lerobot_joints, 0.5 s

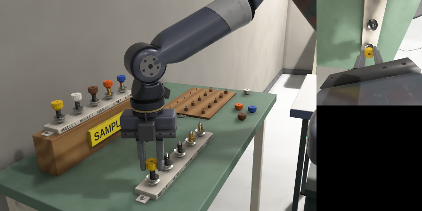R joints -49 59 55 0 67 115, 446 453 64, 0 0 -100, -91 -42 0, 25. Torso joints 529. Base. Camera 123 930 410, 50 -80 -35, -86 -51 -5
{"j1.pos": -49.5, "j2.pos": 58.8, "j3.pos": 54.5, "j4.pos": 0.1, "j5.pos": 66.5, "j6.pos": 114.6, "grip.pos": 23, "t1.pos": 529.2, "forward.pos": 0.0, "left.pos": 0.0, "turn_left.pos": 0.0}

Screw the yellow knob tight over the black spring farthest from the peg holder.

{"j1.pos": -49.5, "j2.pos": 58.8, "j3.pos": 54.5, "j4.pos": 0.1, "j5.pos": 66.5, "j6.pos": 167.2, "grip.pos": 17, "t1.pos": 529.2, "forward.pos": -0.1, "left.pos": 0.0, "turn_left.pos": 0.0}
